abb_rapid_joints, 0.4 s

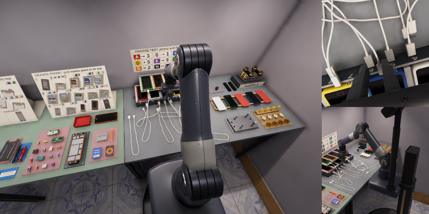R joints 4 52 72 0 56 -3, 588 -32 81, -1 0 -100, 1 100 0, 23. Torso joints 567. Base. Head -11 52. Camera 16 139 735, 60 -12 -79, -19 -98 0
MoveAbsJ [3.5,52.0,72.3,0.1,55.9,-3.2], vmax, fine, tool0;
g_MoveTo 23.3;
Set_torso [566.8];
Set_base [0.0,0.0,0.0];
Set_head [-10.9,52.1];

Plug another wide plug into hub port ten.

MoveAbsJ [8.4,47.5,79.4,0.2,53.4,19.7], vmax, fine, tool0;
Set_base [-0.1,0.0,0.0];
Set_head [-10.9,52.0];
